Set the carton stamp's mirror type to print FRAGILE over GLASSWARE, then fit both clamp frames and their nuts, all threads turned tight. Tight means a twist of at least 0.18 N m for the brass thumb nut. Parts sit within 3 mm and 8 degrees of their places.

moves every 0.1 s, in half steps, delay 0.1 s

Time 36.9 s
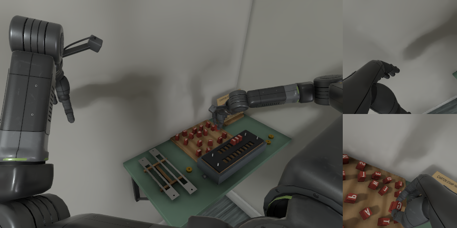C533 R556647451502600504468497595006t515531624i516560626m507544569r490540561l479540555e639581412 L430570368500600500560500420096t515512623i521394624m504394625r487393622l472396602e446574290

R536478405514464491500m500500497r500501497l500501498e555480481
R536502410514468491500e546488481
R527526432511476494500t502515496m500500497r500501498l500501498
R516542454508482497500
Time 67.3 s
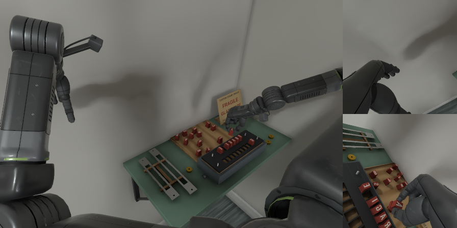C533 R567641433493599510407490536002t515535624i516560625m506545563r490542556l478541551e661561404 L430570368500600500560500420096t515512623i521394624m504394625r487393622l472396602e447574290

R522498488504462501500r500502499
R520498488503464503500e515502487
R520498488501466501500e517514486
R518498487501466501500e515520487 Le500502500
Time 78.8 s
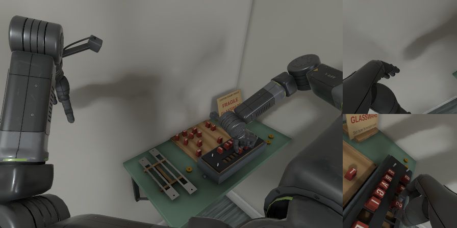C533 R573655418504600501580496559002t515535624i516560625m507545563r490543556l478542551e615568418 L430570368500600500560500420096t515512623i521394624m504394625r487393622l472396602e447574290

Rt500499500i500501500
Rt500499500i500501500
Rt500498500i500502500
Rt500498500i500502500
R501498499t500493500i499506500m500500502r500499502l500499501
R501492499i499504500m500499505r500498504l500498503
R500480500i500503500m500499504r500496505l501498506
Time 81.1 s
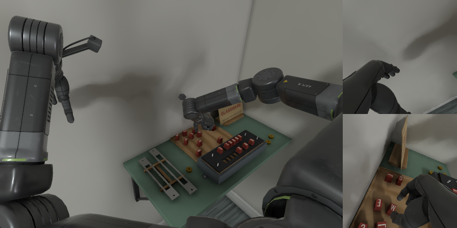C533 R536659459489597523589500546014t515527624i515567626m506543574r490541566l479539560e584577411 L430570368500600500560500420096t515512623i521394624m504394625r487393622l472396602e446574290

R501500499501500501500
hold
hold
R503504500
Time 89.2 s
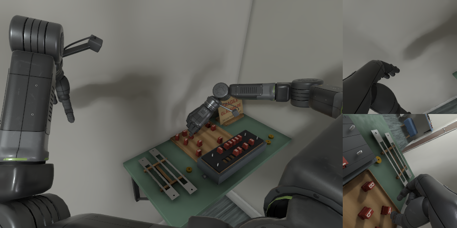C533 R525651442471593523435499424014t515526624i515567626m506543574r490540566l479539560e620585414 L430570368500600500560500420096t515512623i521394624m504394625r487393622l472396602e447574290

R471544522512456514500
R483528514507472510500
R493512507504488504500
hold
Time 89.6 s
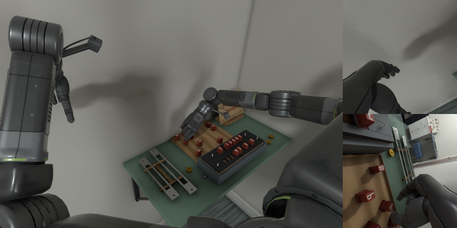C533 R519660446457588519458499409014t515526624i515567626m506543574r490540566l479539560e601594410 L430570368500600500560500420096t515512623i521394624m504394625r487393622l472396602e446574290

R501496501503500500500
R503496500
hold
hold
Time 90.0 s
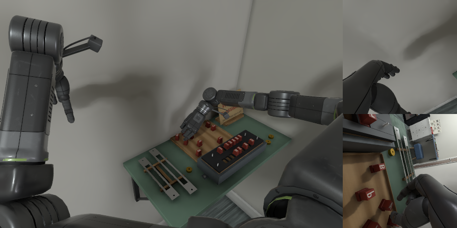C533 R519660446457588520459500409014t515526624i515567626m506543574r490540566l479539560e600594410 L430570368500600500560500420096t515512623i521394624m504394625r487393622l472396602e446574290

R501510499
R499524499
R500528497
R501522499
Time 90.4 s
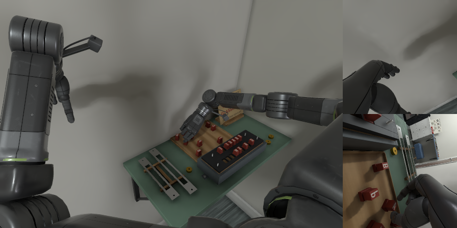C533 R518663446457588520459500409014t515526624i515567626m506543574r490540566l479539560e598595409 L430570368500600500560500420096t515512623i521394624m504394625r487393622l472396602e446574290

R503512497500498500500
R503504497
R501498499500500500500
hold
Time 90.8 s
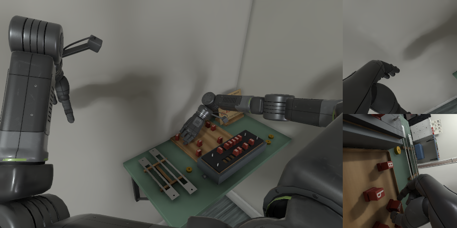C533 R518666446457588519459500409014t515526624i515567626m506543574r490540566l479539560e595596408 L430570368500600500560500420096t515512623i521394624m504394625r487393622l472396602e446574290

Rt500502500i500496500
Rt500505500i500494500
hold
Rt500504500i501494500
Rt499501500i500496500
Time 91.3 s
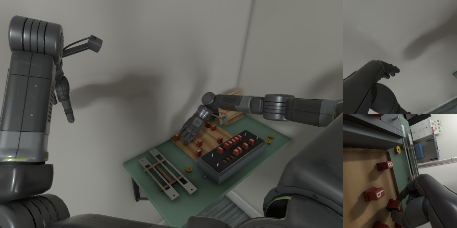C533 R518666446457588519459500409008t515530624i515563626m506543574r490540566l479539560e595596408 L430570368500600500560500420096t515512623i521394624m504394625r487393622l472396602e446574290

Rt500504499i501494498r500500499l500500499
R503496500t501510497i502489496m500500497r500500497l500500497
R503484500t501515495i502486494
R501468499t502515495i502487495m500500497r500500497
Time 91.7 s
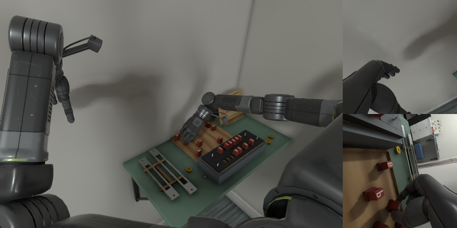C533 R518666446457588519459500409007t515530624i516560625m506544574r490540565l479539559e595596408 L430570368500600500560500420096t515512623i521394624m504394625r487393622l472396602e446574290

R504446496500504500500m500500497r500500497l501501498
R510428493500510500500i502487496m500500497l501501498
R518420487500522497500m500500497r500500497l501501498e584468522
R528426477500534497500m500500497r500500497l500500498e597464521
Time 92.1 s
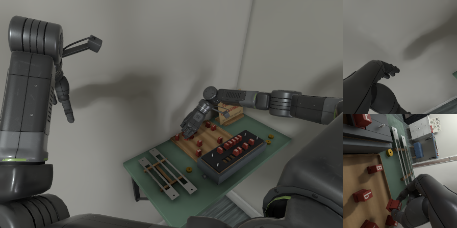C533 R519656445458588521456500410006t515531624i516560625m506544570r490540562l479540556e604593411 L430570368500600500560500420096t515512623i521394624m504394625r487393622l472396602e446574290

R535440470500544494500e599462512
R537456464499552496500t501513496i502485495m500500497r500501497l500500498e593456507
R540470461499556496500e584452503
R542478460497558494500m500500497l500501498
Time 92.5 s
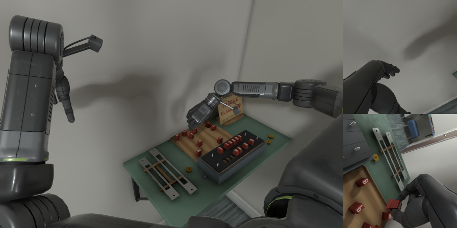C533 R526644441470590533431503428006t515532624i515560625m506544567r490540559l479540553e624584414 L430570368500600500560500420096t515512623i521394624m504394625r487393622l472396602e446574290

R540486458496558496500
R539492460496558496500m500501498r499501499e545498488
R539498462496558496500e538530481
R546498461494568494500e535554472
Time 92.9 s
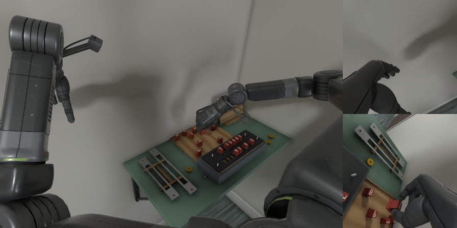C533 R535641433488591540408505461006t515531624i516560625m506544564r490541557l478541552e637579413 L430570368500600500560500420096t515512623i521394624m504394625r487393622l472396602e447574290

R556498456494580494500r500501499l500501499e526556473
R564496453494590494500
R567496451493596496500
R566498452491596497500
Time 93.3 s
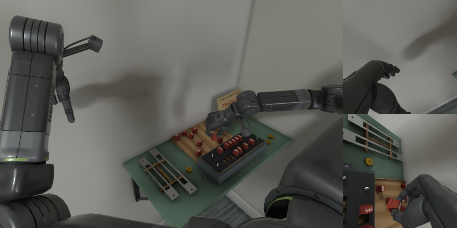C533 R547641424513593535401508515006t515531624i516560625m506545563r490542556l478542551e643588408 L430570368500600500560500420096t515512623i521394624m504394625r487393622l472396602e446574290

R563504455491590497500
R554518461494574497500
R539538471496552499500
R524544484496530499500
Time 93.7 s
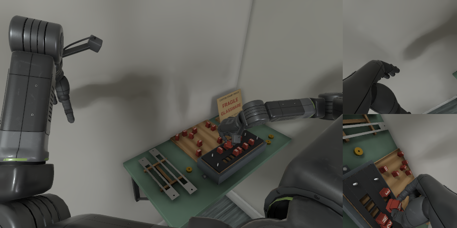C533 R561642414530594516429511570006t515531624i516560625m506545563r490542556l478542551e642595405 L430570368500600500560500420096t515512623i521394624m504394625r487393622l472396602e447574290

R511536491
R504520496
R501508499501500499500
hold
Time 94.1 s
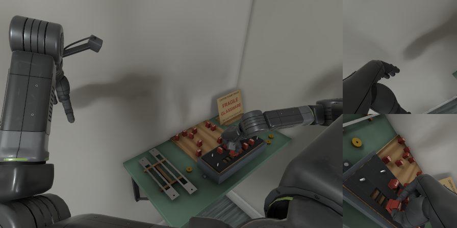C533 R564650411532594510439512578006t515531624i516560625m506545563r490542556l478542551e642599403 L430570368500600500560500420096t515512623i521394624m504394625r487393622l472396602e447574290

hold
hold
R501500499
R503506500501500501500
R503510500504500504500
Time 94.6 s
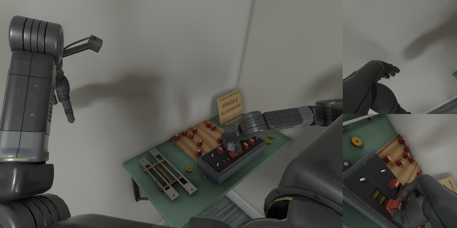C533 R564650412532594510439512578006t515531624i516560625m506545563r490542556l478542551e641599403 L430570368500600500560500420096t515512623i521394624m504394625r487393622l472396602e447574290

R504508501506500503500
R503504503
R501502504503500500500
R499504499518500495500
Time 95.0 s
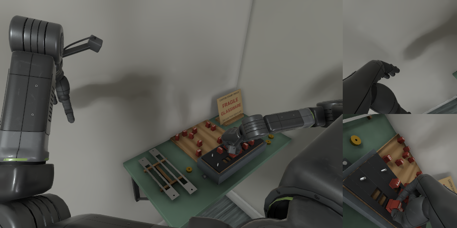C533 R564652412531594513439509579006t515531624i516560625m506545563r490542556l478542551e642600403 L430570368500600500560500420096t515512623i521394624m504394625r487393622l472396602e447574290

R498506490534500491500e467526496
R497508486534500491500e465526496
R497508492
R500510497
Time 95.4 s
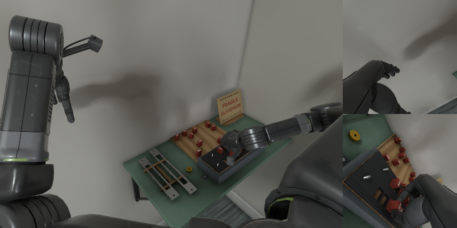C533 R564653412535589529439498579007t515531624i516559625m506545563r490542556l478542551e638604402 L430570368500600500560500420096t515512623i521394624m504394625r487393622l472396602e447574290

R503506497
hold
R501500499
hold
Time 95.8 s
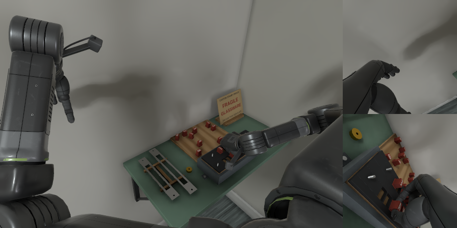C533 R564655411536588531439497579006t515531624i516559625m506545563r490542556l478542551e637605402 L430570368500600500560500420096t515512623i521394624m504394625r487393622l472396602e447574290

Rt502514497i502488496r500501500
Rt501507498i501494498
Rt500499500i500501500r500499500
Rr500499500
Rt500498500i500501500
Rt500498500i499502500
Rt500497500i499503500
R501492499t501496500i500503500
R501480499t501496500
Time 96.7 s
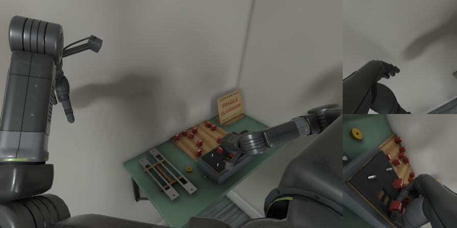C533 R564655411536588531439497579012t514527624i515563626m506545563r490542556l478542551e637605402 L430570368500600500560500420096t515512623i521394624m504394625r487393622l472396602e447574290

R497460506500504503500t500498500i500503500m500499503r500499502l500499502
R493444516497512506500t500501500i500503500m500498504r500499504l500499503
R481446540490528516500m500497506l501498506
R467462566485546527500m500500506r500499507l501499503
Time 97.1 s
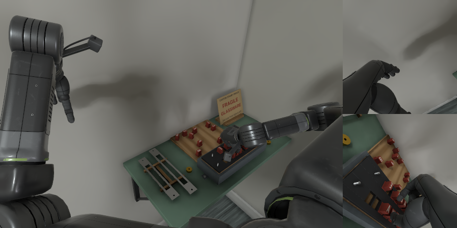C533 R563647414535590527444497583015t515525624i515567626m506543566r490541559l478541553e636603403 L430570368500600500560500420096t515512623i521394624m504394625r487393622l472396602e447574290

R457480589482560539500m500500505r500499505l501498504e468502508
R451492597484568546500m500501504r500499504l501498503e460510504
R448496603490572551500r500500502e456518499
R450498601497572552500m500500502r500500502l500500502e449522495
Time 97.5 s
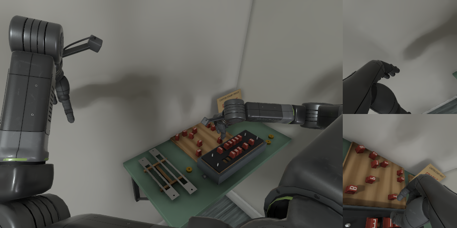C533 R552643432514599504487498599014t515526624i515567626m507543572r490540564l479539558e629603405 L430570368500600500560500420096t515512623i521394624m504394625r487393622l472396602e447574290

R450508601505574552500m500501502e443526490
R450526599512574551500e436532483
R449550590518570548500e429536476
R452568584523564542500e420536470
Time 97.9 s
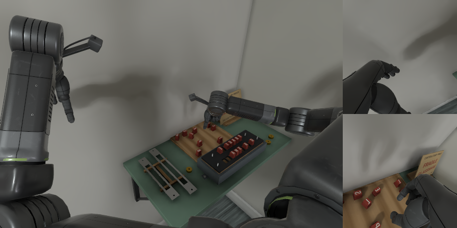C533 R540647453479597509540500592014t515526624i515567626m507544574r490540566l479539559e617609403 L430570368500600500560500420096t515512623i521394624m504394625r487393622l472396602e447574290

R462566566522552532500e426526473
R474550542519536521500
R486524520513518510500
R496508507507506504500
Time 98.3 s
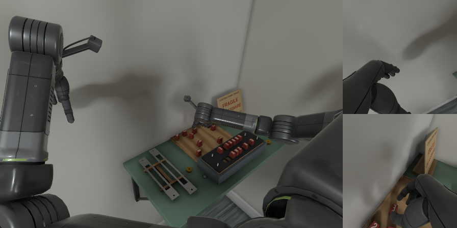C533 R532659467466589530568501573015t515526624i515567626m507544574r490540566l479539559e603614398 L430571368500600500560500420096t515512623i521394624m504394625r487393622l472396602e447574290

hold
hold
R501502499500500500500
R501512499
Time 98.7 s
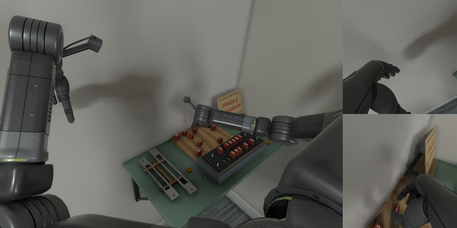C533 R531660467466588532569500573015t515526624i515567626m507544574r490540566l479539559e601615397 L430570368500600500560500420096t515512623i521394624m504394625r487393622l472396602e446574290

R500522500500502500500
R501526499
R501524499
hold
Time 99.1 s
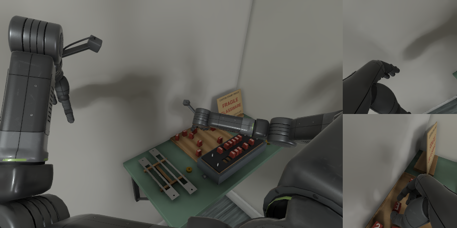C533 R531665467466588533570500572015t515526624i515567626m507544574r490540566l479539559e600615396 L430570368500600500560500420096t515512623i521394624m504394625r487393622l472396602e447574290

R503502500
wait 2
R501498499
hold
Rt500504501i500494500
hold
Ri500494500
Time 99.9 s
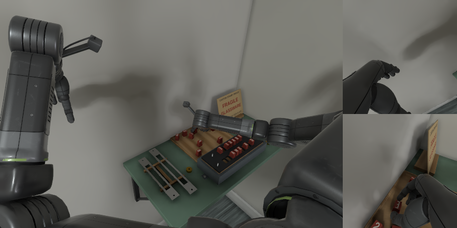C533 R531666467466588533569500572014t515527624i515567626m507544574r490540566l479539559e599616395 L430570368500600500560500420096t515512623i521394624m504394625r487393622l472396602e446574290

Rt500505500i501494500
Rt500506500i501494500
R501496499t500505499i501495499
R501486499t500510497i501491496m500500498r500501498l500501499
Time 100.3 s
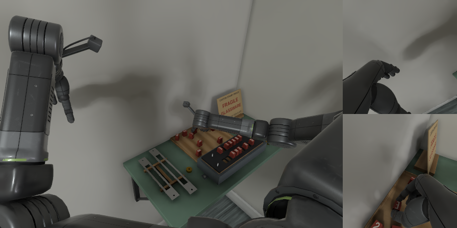C533 R531666467466588533569500572007t515530625i516561626m507544574r490540566l479539559e599616395 L430570368500600500560500420096t515512623i521394624m504394625r487393622l472396602e446574290

R503468500t501515495i502485494m500500497r500500497l501500497
R504442496500496500500l501501497
R508416486500490503500t502516495i503485495m500500497r500500497e537486519
R519408466499478504500m500500497r500500497l501500498e570488520
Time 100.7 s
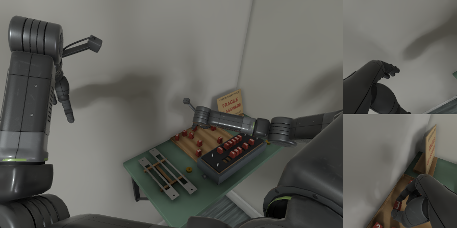C533 R531660467466588532569500573006t515531625i516560625m507544572r490540564l479539557e601615397 L430570368500600500560500420096t515512623i521394624m504394625r487393622l472396602e446574290

R531416441499460507500m500500497r500500497l500500498e604492513
R542440419499444507500m500500497r500500497l500500498e630492503
R546462403499434510500e647482491
R547482396496428510500m500500497r500501497l500501498e648470484
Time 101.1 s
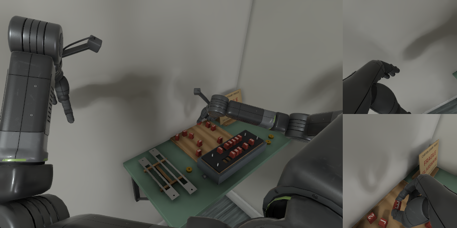C533 R536643456455587522548502588005t515532625i517560626m507544569r490540560l479540554e621613399 L430570368500600500560500420096t515512623i521394624m504394625r487393622l472396602e446574290

R547494396493426510500e642452482
R546500394493426510500m500500497l500501498e631436482
R543498394492426509500m500500497r499501498e614420485
R543500394490426507500e593412490
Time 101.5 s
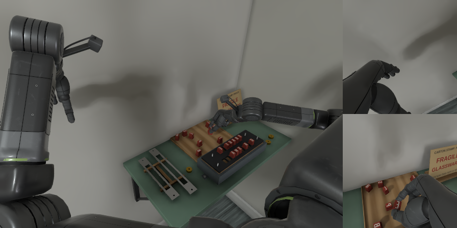C533 R546641433446584493498507600005t515532625i517560626m507544565r491541558l479541552e650604396 L430570368500600500560500420096t515512623i521394624m504394625r487393622l472396602e447574290

R542502399490428507500e573412493
R536514413490440507500e547432495
R526532436493456504500t503515495m500501499r500502499l500501499
R515542462494472503500
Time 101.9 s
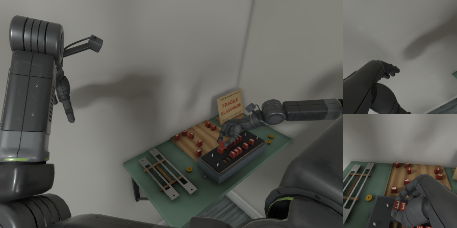C533 R554642411453580463450511586005t515532625i517560626m507544563r490542556l478541552e666588394 L430570368500600500560500420096t515512623i521394624m504394625r487393622l472396602e447574290

R507540481
R503526494499496501500
hold
hold
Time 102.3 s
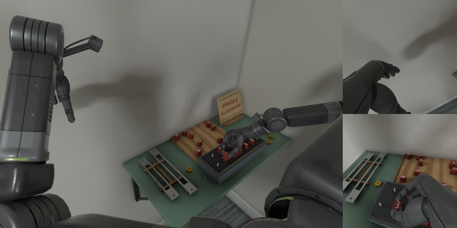C533 R556650406457578455440513579006t516532624i517560626m507545562r490543556l478542551e666588393 L430570368500600500560500420096t515512623i521394624m504394625r487393622l472396602e447574290

hold
R501502499501502499500
R501506499501506499500
R500508497501510499500
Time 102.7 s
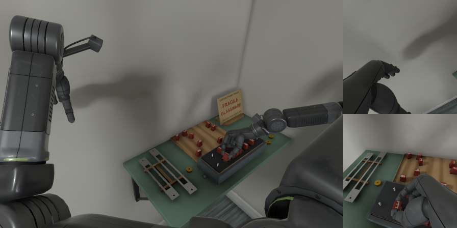C533 R556651406457579455440512579006t516532624i517560626m507545562r490543556l478542551e666588393 L430570368500600500560500420096t515512623i521394624m504394625r487393622l472396602e447574290

R501506501
R501502504503502500500
R499500499514500497500
R497502489531500491500e501536479
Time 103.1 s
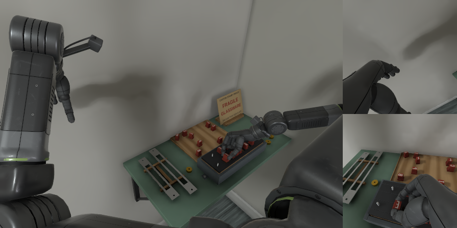C533 R557652407456579458444512582006t516532624i517560626m507545562r490543556l478542551e666590392 L430570368500600500560500420096t515512623i521394624m504394625r487393622l472396602e447574290

R497502486535500489500
R498504490523502494500
R499506496
R500508497
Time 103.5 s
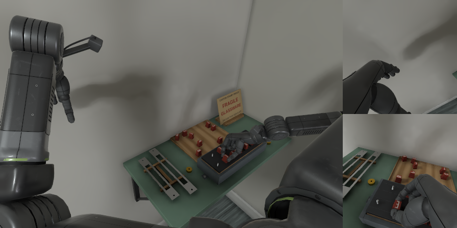C533 R556653405461588475444499583006t517532624i517560626m507545562r490543556l478542551e666596389 L430570368500600500560500420096t515512623i521394624m504394625r487393622l472396602e447574290

hold
hold
hold
Rt501508498i500491497
